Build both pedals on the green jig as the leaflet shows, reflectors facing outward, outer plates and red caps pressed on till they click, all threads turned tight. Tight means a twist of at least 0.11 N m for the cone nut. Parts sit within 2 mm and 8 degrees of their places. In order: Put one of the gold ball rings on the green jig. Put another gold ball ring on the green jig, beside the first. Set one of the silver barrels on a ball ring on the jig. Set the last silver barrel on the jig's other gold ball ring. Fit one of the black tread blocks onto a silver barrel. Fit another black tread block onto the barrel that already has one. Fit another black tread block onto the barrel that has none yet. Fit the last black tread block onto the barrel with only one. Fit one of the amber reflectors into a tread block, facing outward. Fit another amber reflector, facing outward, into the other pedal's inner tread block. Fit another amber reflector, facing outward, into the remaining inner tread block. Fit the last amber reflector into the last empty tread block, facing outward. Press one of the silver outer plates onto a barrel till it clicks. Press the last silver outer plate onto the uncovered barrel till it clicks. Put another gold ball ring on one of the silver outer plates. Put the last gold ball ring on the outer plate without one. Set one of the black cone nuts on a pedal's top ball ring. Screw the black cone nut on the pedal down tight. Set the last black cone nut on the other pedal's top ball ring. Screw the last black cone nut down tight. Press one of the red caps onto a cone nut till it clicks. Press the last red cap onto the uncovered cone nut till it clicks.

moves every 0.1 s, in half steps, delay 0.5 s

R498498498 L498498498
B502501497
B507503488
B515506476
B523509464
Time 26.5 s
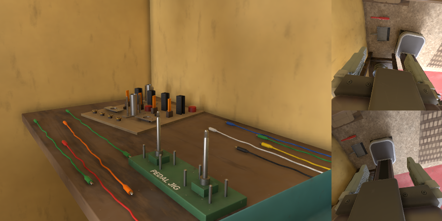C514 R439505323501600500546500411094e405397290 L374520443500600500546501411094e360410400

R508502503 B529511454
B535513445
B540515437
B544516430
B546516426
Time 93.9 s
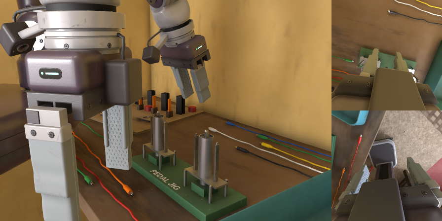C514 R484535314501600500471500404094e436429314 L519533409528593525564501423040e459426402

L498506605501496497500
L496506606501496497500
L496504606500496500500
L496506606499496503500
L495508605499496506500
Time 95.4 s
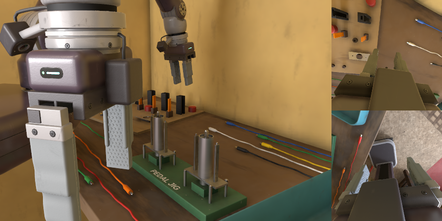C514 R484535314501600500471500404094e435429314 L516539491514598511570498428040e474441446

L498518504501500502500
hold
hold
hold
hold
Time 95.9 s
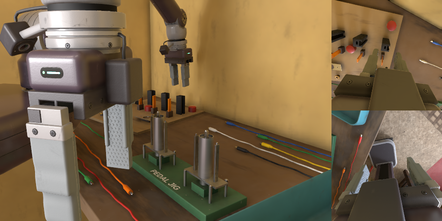C514 R484535314501600500471500404094e435429314 L515546518508599507572499431040e478457461

hold
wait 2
L498512497502500499500
L498526497
L499536498
L500540500
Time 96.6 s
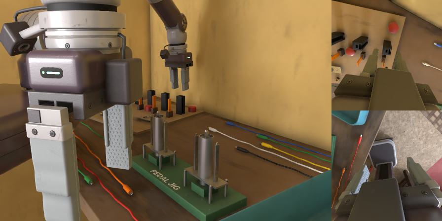C514 R484535314500600500471500404094e436429314 L515548518507599507572500431040e478459462

L499536498
L499522498
L498510497
hold
hold
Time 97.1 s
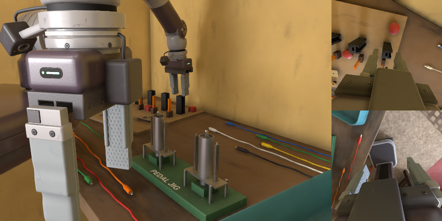C514 R484535314500600500471500404094e435429314 L515555518507599508572500430040e479461463

L499498498500498500460
hold
hold
hold
hold
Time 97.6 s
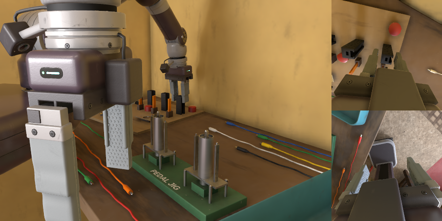C514 R484535314500600500471500404094e436429314 L515560518507599508572500430040e480465465

hold
L497480499
L497462499
L499440498
L500428488
L501444450
L504468412
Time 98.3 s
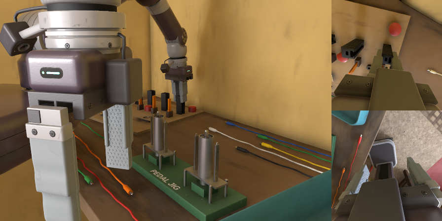C514 R484535314500600500471500404094e436429314 L515560518507599508572500431023e480465465

L505488395
L505500388
L505506388498500501500
L504508389
L504510389
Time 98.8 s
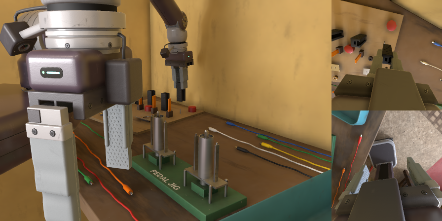C514 R484535314500600499471500404094e436429314 L516547516508599508573500431023e478454459

L505510388
L505510388498498501500
L505510388
L504510389
L504510389
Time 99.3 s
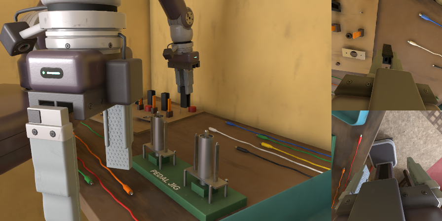C514 R484535314500600499471500404094e436429314 L518546484507599509573501431022e478442443

L505510388
L505510388
L504512389
L506516393497500499500
L503528399
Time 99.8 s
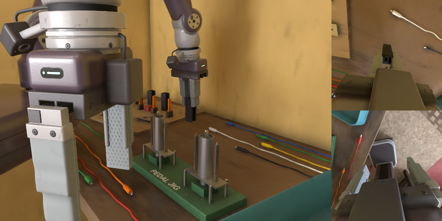C514 R484535314500600499471500404094e436429314 L520549454507599509573501432022e480437428

L502536413
L500534448
L499530479
L498520497
L496512500500500500518
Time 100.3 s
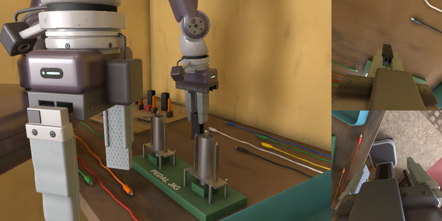C514 R484535314500600499471500404094e436429314 L522553425507599509573501432022e483437413

L497504499
hold
hold
hold
hold
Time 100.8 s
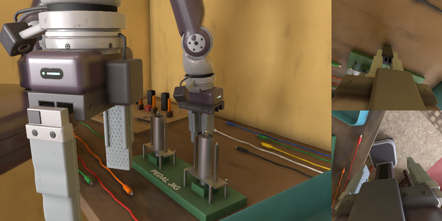C514 R484535314500600500471500404094e436429314 L523561412507599508573500432022e489442407

hold
L497484499
L497468499500502500500
L497450499500516500500
L498438501499534503500
L498452501500558507500
L500474500501580509500
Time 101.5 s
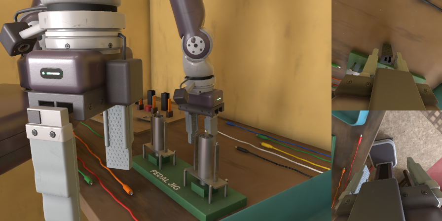C514 R484535314500600500471500404094e436429314 L523562412507599508573500432040e490442407

L500488500501590509500
L500494500501592509500
L498498501498594508500
L497500499497592507500
L497500499499586506500
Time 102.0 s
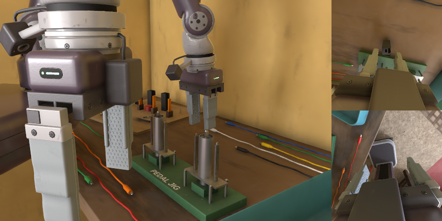C514 R484535314500600500471500404094e436429314 L523550413507600506553502415040e482435407

L498500501498578504500
L498506501497552502500
L499514498498526501500
L499510498500510500500
hold
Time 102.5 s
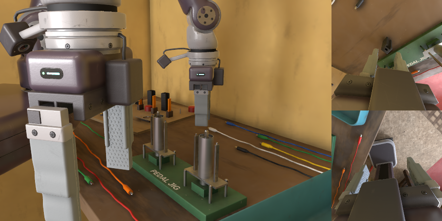C514 R484535314500600500471500404094e436429314 L523549413502600502469502405040e483435408

hold
L496510500502500499500
L497526502502502499500
L498538501
L498540501
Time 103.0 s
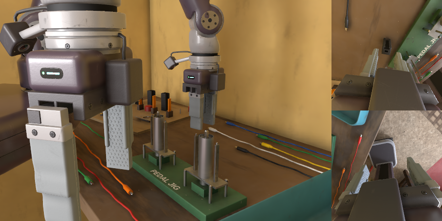C514 R484535314500600500471500404094e436429314 L523551413500600500432500427040e485436409

L496532500
L496522500
L497510499
hold
hold
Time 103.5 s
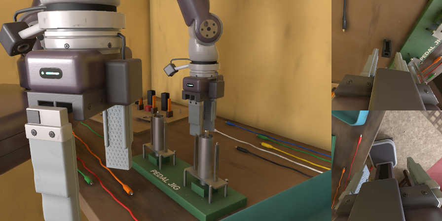C514 R484535314500600500471500404094e436429314 L523557413500600500431501427040e489439409

L500498500500502500460
hold
hold
hold
hold
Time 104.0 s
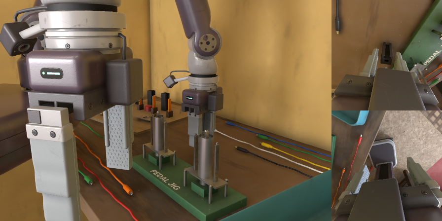C514 R484535314500600500471500404094e436429314 L523562413500600500431501427040e492443410

hold
L497482499
L497464499
L498442497
L497424492
L498414471500504500500
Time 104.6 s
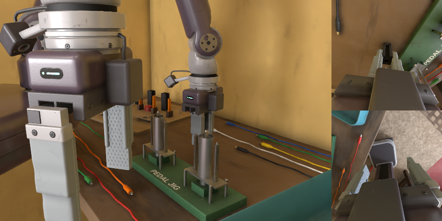C514 R484535314500600500471500404094e436429314 L523562413500600500431500428023e492443410

L498416444500508500500
L500422425500510500500
L501428415498512501500
L500434410498512501500
L500438406498514501500
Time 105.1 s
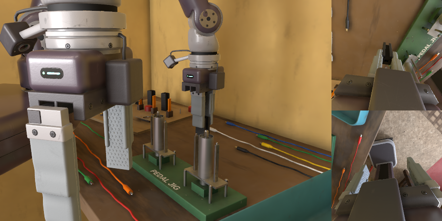C514 R484535314500600500471500404094e436429314 L523548411501600501431501428023e484436408

L499444404498514501500
L500454403497514499500
L500490410497512499500
L500526425498510501500
L500540455
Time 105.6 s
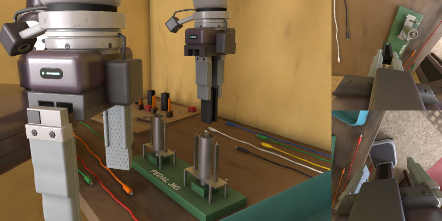C514 R484535314500600500471500404094e436429314 L524528390502600502424502435023e471428400

L499538484
L496522498
L496506500499502498500
hold
L498498501
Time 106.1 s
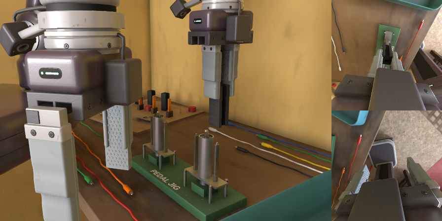C514 R484535313500600500471500404094e436429314 L524525367501600502417502444023e471428391

hold
hold
hold
L499498503
hold
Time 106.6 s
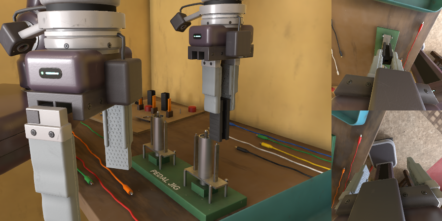C514 R484535314500600500471500404094e435429314 L524529366502600501417502445023e473430389

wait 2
L495504503499498503500
L493510504
L497512502
L498510501
L498508501
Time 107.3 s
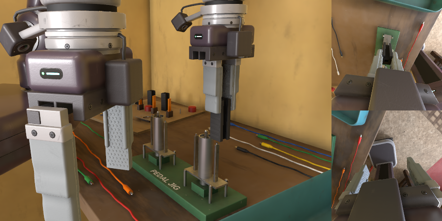C514 R484535314500600500471500404094e436429314 L524529367502600501417502445023e474430389

L497506502
hold
L498500501
hold
hold
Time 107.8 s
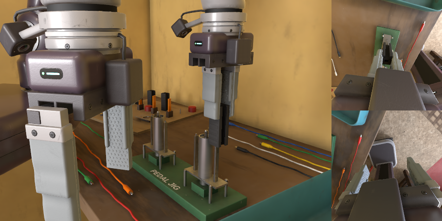C514 R484535314500600500471500404094e436429314 L524532367500600500417501444023e475431389

L498514501
L498530501
L498542501
L498548501
L497550502
L498544504
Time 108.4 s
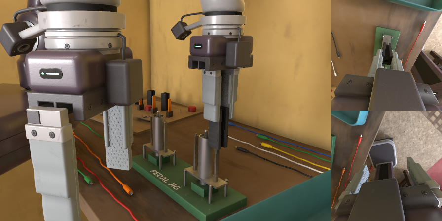C514 R484535313500600500471500404094e436429314 L524533367500600500417500444023e476431389

L499532503
L499516503
L499506503
hold
hold
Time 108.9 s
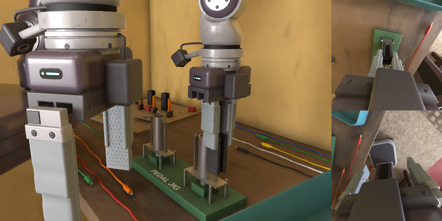C514 R484535313500600500471500404094e436429314 L524546367500600500417500444023e482436386

L499500503502500499515
hold
L498500501
hold
hold
hold
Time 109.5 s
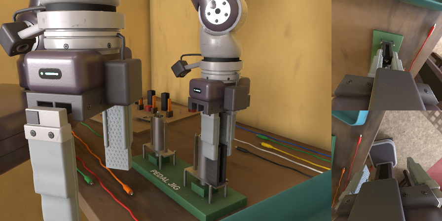C514 R484535313500600500471500404094e436429314 L524550367500600500417500444023e484439385

hold
L498482501
L498462501
L497436499
L497420507500498500500
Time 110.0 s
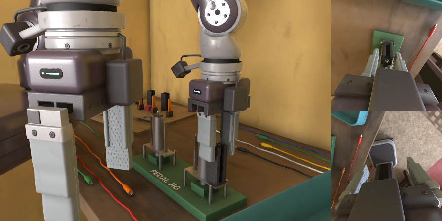C514 R484535314500600500471500404094e435429314 L524550367500600501417501444038e484439385

L492434543500488500500
L489456580502476499503
L486480601502468499500
L483494608502466499500
L484500609503466498500
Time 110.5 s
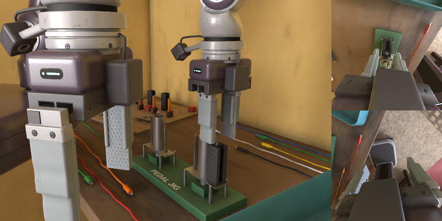C514 R484535314500600500471500404094e435429314 L524540367501600501417501444038e480435387

L484504609503466498500
L483506608503466498500
L484506609503466498500
L484506609505468497500
L484506609505466497500
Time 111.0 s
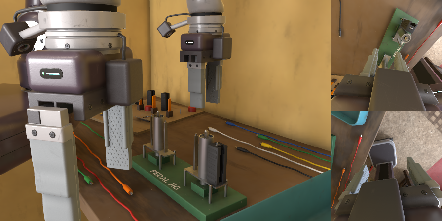C514 R484535314500600500471500404094e436429314 L520532391502600501434502425041e470428398

L483506608503466498500
L483506608503466498500
L484506609505466497500
L484506609504466495500
L484506609502466496500
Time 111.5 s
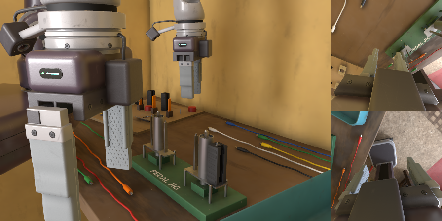C514 R484535314500600500471500404094e436429314 L516534421504600503461504408041e467427409

L484506609502466496500
L484506609504466495500
L483506608505466497500
L484506609502466496500
L484506609502466496500
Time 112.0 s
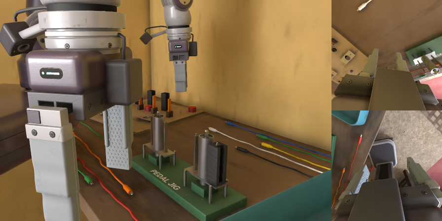C514 R484535314500600500471500404094e436429314 L512536450506600505492505400041e468429420

L484506609502466496500
L483506608502466496500
L484506609501466494500
L484506609501466494500
L484508609501466494500
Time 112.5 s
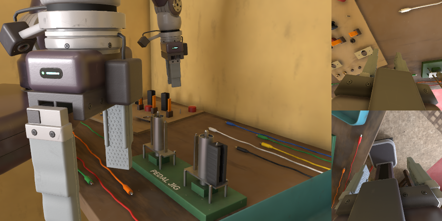C514 R484535314501600500471500404094e436429314 L508538480508599507524505403041e469434435

L484512607501468494500
L485518604501468494500
L485526592501470494500
L489532561502480496500
L494532528
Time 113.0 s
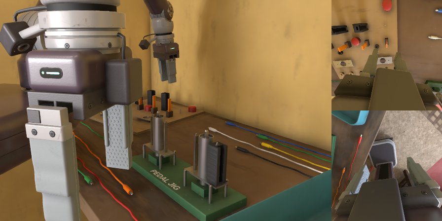C514 R484535314501600500471500404094e435429314 L504540510509599509553502415041e470444452

L497518507
hold
L500498500502498499500
L500498500
hold
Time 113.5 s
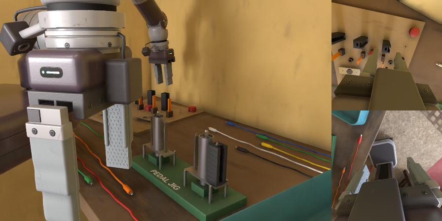C514 R484535314501600500471500404094e435429314 L500546532511599510572499430041e469460468

hold
hold
L500498496
L500496496
hold
L498498497
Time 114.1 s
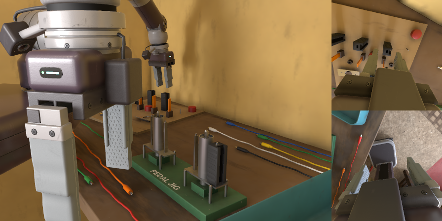C514 R484535314500600500471500404094e436429314 L500548532511599511572500431041e469462469

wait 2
L501512497501500502500
L501528497
L501540497
L499542498
L499536498
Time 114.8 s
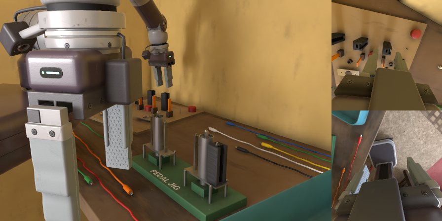C514 R484535314500600500471500404094e436429314 L501548532511599511572500431041e469461468

L499524498
hold
L499500498
hold
L499498498500502500460
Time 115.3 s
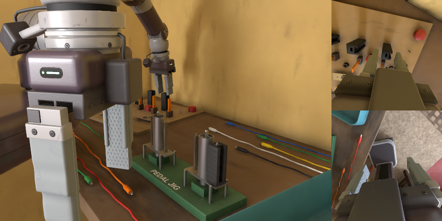C514 R484535314500600500471500404094e435429314 L501556532510599511572500431041e471466470

hold
hold
hold
hold
hold
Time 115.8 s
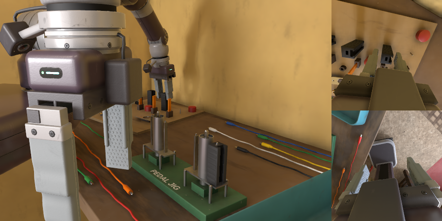C514 R484535314500600500471500404094e435429314 L501560532510599512572500431041e471468471

L499482498
L499464498
L499442498
L499424494
L502420470
L510426441
L515450415
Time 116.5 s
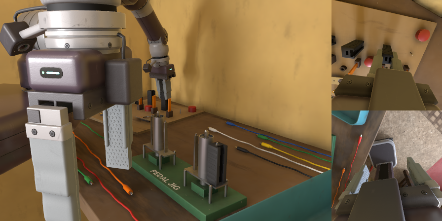C514 R484535314500600500471500404094e436429314 L501559532511599511572500430022e471467471

L516474398498498501500
L517494392
L518506390
L518510390
Re500502500 L518510390e509466450
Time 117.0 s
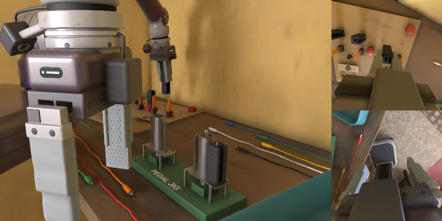C514 R484535314500600499471500404094e436429314 L502540526511599512572501430022e469453463

L517512392
L516512391
L516512391
L516512391
L518512390497498499500
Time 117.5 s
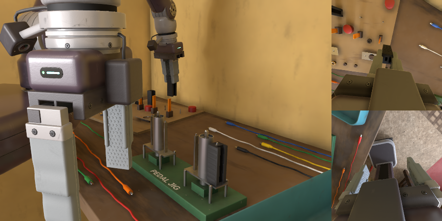C514 R484535314500600499471500404094e436429314 L507539497510599513572501431022e470440445

L516512391
L516512391
L516512391
L517512392
L517516392
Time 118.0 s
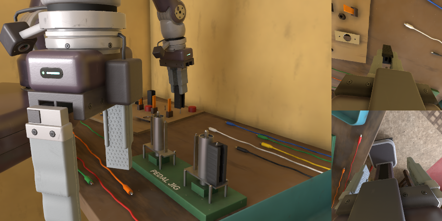C514 R484535314500600499471500404094e435429314 L513543468510599513572501431022e472434431

L517522392
L517530395498500501500
L513544412
L507556432
L503550460
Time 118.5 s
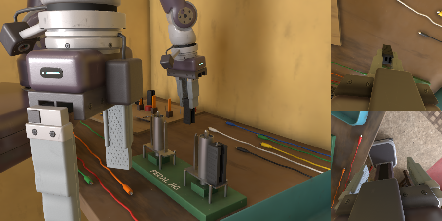C514 R484535314500600499471500404094e435429314 L518546439511599513573501432022e476433418

L500534486
L496520498
L496510500499498498518
L497504499
hold
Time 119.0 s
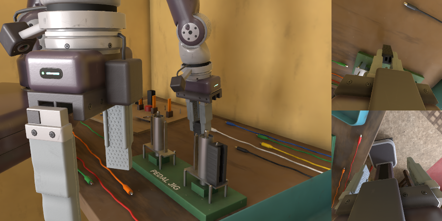C514 R484535314500600500471500404094e435429314 L523557414510599513573502432022e484439406

hold
hold
hold
hold
hold
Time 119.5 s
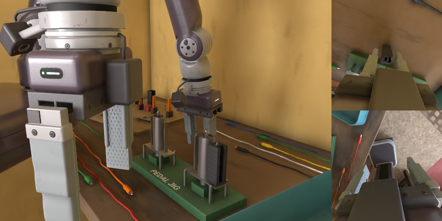C514 R484535314500600500471500404094e435429314 L523562413510599512574500432040e488443405

L498500501
Re500502500 Le507498500
L498498501
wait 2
L497484499
L497468499500504500500
L498448501501516502500
L498438501501532506500
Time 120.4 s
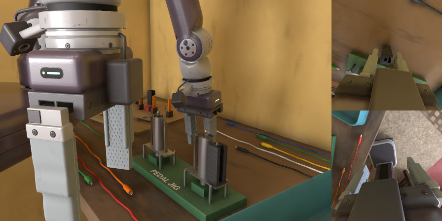C514 R484535314500600500471500404094e435429314 L523563413511599512574500432040e489443405

L499452498502558511500
L499474498501582513500
L500488500500590514500
L500494500499592513500
L498498501497592511500
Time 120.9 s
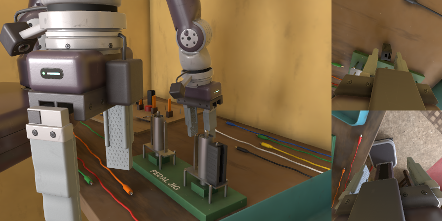C514 R484535314500600500471500404094e435429314 L523556413511599511570501428040e485438406

L498500501496592509500
L497500499496590509500
L497500499497580507500
L497508499498554504500
L497514499498526501500
